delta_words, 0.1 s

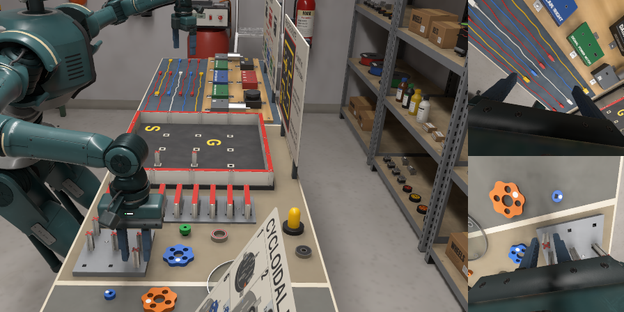R -171 556 693, 1 100 0, -100 1 -1, 29. L -177 410 1724, 0 100 0, 59 0 -81, 110. Base. Camera 1448, 1 45 90, 100 -3 0

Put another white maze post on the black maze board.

R right 0 close 29 L right 0
